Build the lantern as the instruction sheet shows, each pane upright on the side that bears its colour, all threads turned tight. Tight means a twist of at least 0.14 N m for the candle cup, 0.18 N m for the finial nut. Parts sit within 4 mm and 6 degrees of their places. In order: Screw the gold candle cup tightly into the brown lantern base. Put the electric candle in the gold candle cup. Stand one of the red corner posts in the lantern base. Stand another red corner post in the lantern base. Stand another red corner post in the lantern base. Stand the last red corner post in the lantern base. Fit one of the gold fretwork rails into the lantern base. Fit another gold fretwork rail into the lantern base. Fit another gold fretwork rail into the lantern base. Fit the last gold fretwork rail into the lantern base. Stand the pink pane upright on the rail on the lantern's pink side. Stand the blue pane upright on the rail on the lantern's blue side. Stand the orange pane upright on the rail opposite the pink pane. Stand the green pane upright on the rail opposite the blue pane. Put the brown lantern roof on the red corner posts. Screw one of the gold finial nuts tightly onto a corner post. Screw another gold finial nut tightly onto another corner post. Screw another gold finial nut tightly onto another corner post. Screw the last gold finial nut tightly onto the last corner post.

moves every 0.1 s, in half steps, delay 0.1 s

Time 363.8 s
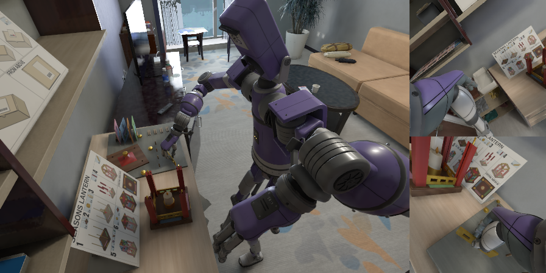C539 R446711466500600500418500443000t515539625i521555624m503554625r490540566e500639544 L517609303500600500597500522096t515512623i521394624m504394625r487393622e601601323

R500484500
hold
hold
hold
R500484500
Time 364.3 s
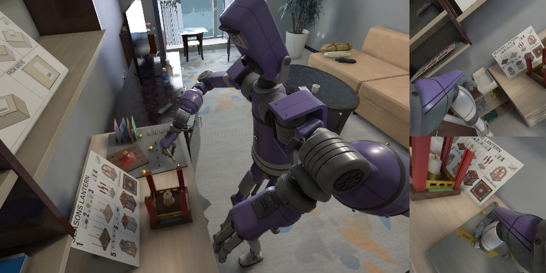C539 R446708466500600500418500443000t515539625i521555624m503554625r490540566e500639544 L517609303500600500597500522096t515512623i521394624m504394625r487393622e601601323

R500462500e495478506
R498434499e495466511
R500412500
R500394500
R499390502
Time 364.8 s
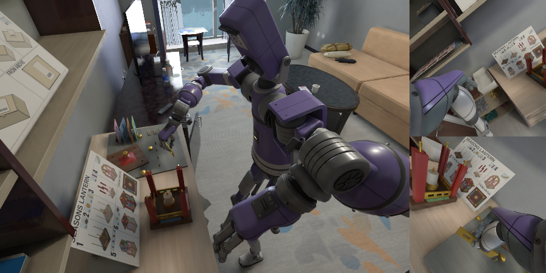C539 R446690466500600500418500443000t515539625i521555624m503554625r490540566e500631547 L517609303500600500597500522096t515512623i521394624m504394625r487393622e601601323

R500388500501500498500
R500388500
R501390494
R502388487500502500500e480464490
R509396469500506500500
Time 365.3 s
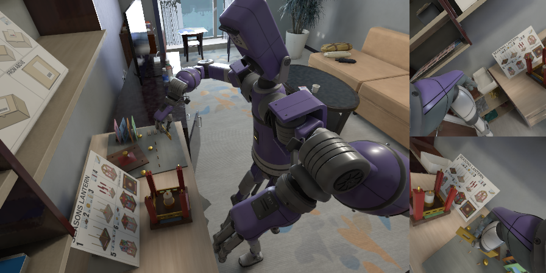C539 R446661465500600500418500443000t515539625i521555624m503554625r490540566e497621548 L517609303500600500597500522096t515512623i521394624m504394625r487393622e601601323

R516404450500508500500
R523430427501510498500
R528448409500514500500
R531472399500516500500
R536486393500516500500e430488393
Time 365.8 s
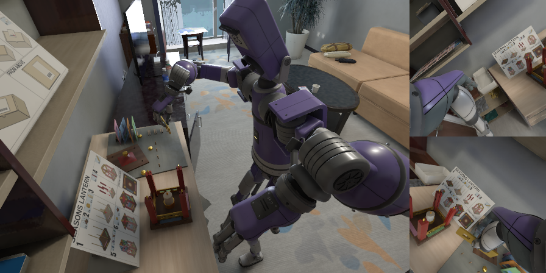C539 R452643446500600500412500452000t515539625i521555624m503554625r490540566e481617530 L517609303500600500597500522096t515512623i521394624m504394625r487393622e601601323

R535496395500516500500e440488387
R535500395499516502500e450490381
R533502394499516502500e460492375
R534502392500516500500e471476376
R534512396498516499500e483466382
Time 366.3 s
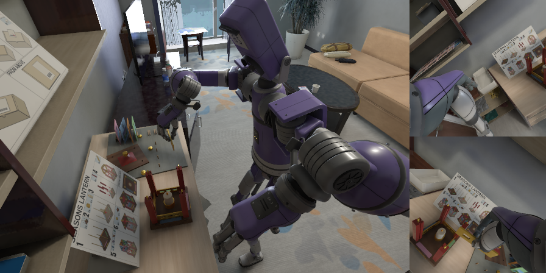C539 R461643418500600500406500466000t515539625i521555624m503554625r490540566e468614498 L517609303500600500597500522096t515512623i521394624m504394625r487393622e601601323

R534526396498516499500e494462387
R530552410499514502500e501488400
R524570425499512502500e506518416
R517586453e506544447
R510586471498504499500e507548472
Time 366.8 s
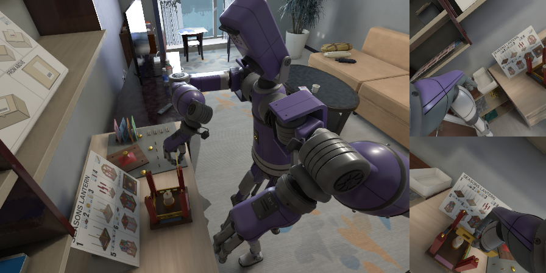C539 R468657396500600500403500477000t515539625i521555624m503554625r490540566e469613474 L517609302500600500597500522096t515512623i521394624m504394625r487393622e601601323

R504572488e505540489
R502548496
R500524500
hold
hold
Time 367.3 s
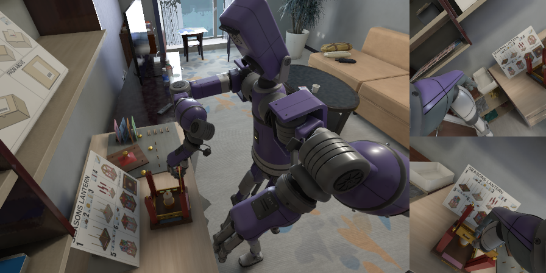C539 R469669395500600499402500478000t515539625i521555624m503554625r490540566e469620473 L517609303500600500597500522096t515512623i521394624m504394625r487393622e601601323

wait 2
R502502501
R502502501500498500500
R499504502
hold
R500502500
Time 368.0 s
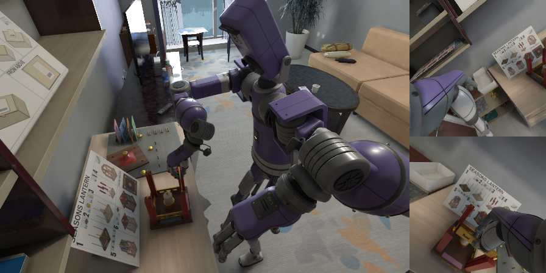C539 R469669395500600499403500477000t515539625i521555624m503554625r490540566e469620473 L517609303500600500597500522096t515512623i521394624m504394625r487393622e601601323

hold
hold
hold
hold
R500502500
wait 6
R500502500
R500506500
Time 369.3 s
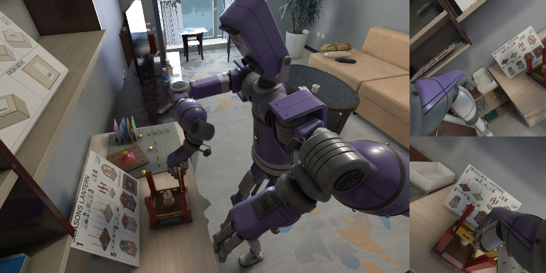C539 R469670395500600499403500477000t515539625i521555624m503554625r490540566e469620473 L517609303500600500597500522096t515512623i521394624m504394625r487393622e601601323

R500508500
R500508500
R500506500
hold
hold
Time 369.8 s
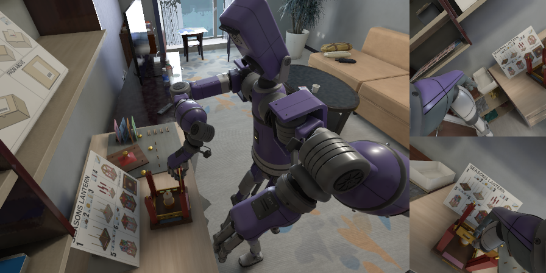C539 R469671395500600499403500477000t515539625i521555624m503554625r490540566e470621473 L517609303500600500597500522096t515512623i521394624m504394625r487393622e601601323

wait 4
R500514500
R500532500
R502550501499500502500
R502558501497500505500
R502562501498500508500e506528496
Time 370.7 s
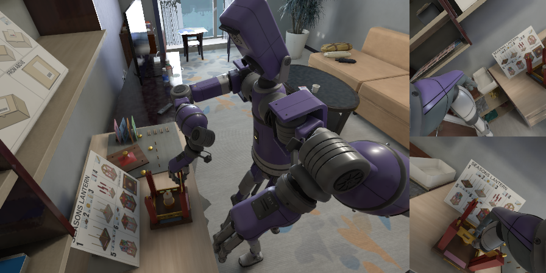C539 R469680395498600499403498477000t515539625i521555624m503554625r490540566e470627473 L517609303500600500597500522096t515512623i521394624m504394625r487393622e601601323

R503564499498500508500e507528495
R503564499498500508500e507532495
R502566501499500506500e509536496
R502564501499500506500e511534496
R502562501497500505500e513534496
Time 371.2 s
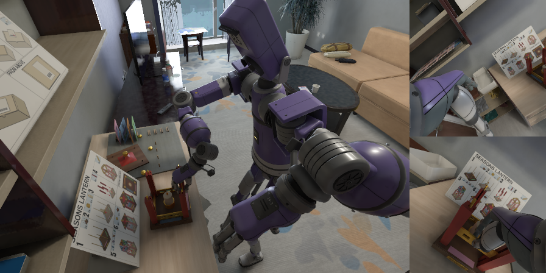C539 R469697395492600498403491477000t515539625i521555624m503554625r490540566e473635472 L517609303500600500597500522096t515512623i521394624m504394625r487393622e601601323

R502556501498500504500e513530497
R502552501e511528496
R500538500
R500524500
R501510498
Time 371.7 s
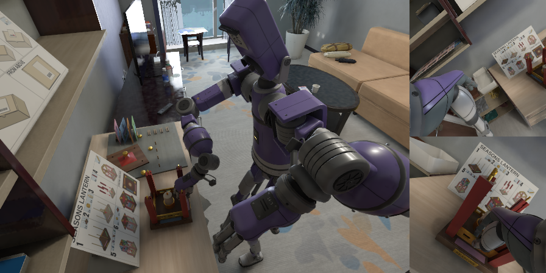C539 R469709395490599497403490477000t515539624i521555624m503554626r490540566e475641471 L517609303500600500597500522096t515512623i521394624m504394625r487393622e601601323

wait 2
R500500500t499502499i500497499m501500500
Rt500501500i500499500m501500500
Rt500499500i500501500m500501500
Rt500499500i500501500m499501500
Rt500498500i500502500m499502500
R500498500t500498500i500503500m499502500
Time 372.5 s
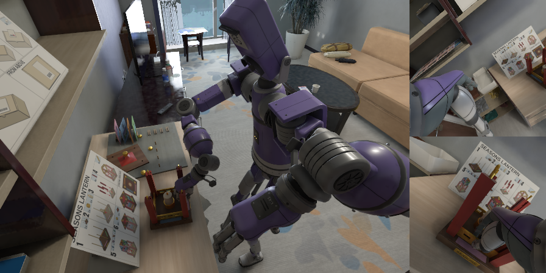C539 R469709395490599497403490477004t515538625i521557625m503556626r490540566e475642471 L517609303500600500597500522096t515512623i521394624m504394625r487393622e601601323

R500484500t500494500i500505500m500505500
R500470500i501504501m502504500
R500466500i502502501
R500470500m502501500
R500480500m502501500
